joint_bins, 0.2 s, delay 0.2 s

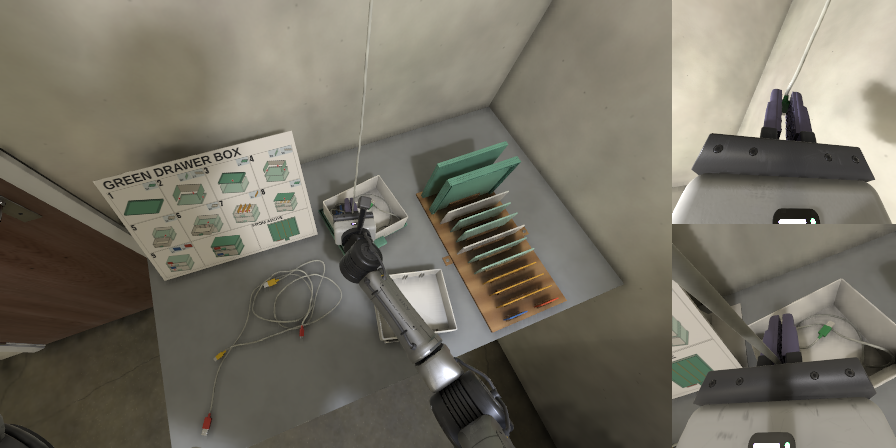R joints 24 2 -54 76 -35 -32 -120, 571 90 108, 87 38 -32, 40 -92 0, 2. L joints 139 21 -86 62 106 -79 -140, 550 83 919, 69 -41 -60, 30 91 -27, 10. Torso joints 576. Base. Head 17 66. Camera 217 17 802, 39 12 -91, 29 -96 0

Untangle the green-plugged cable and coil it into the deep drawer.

128 128 128 129 128 128 128 69 129 128 125 129 130 130 128 0 128 128 128 128 128 128
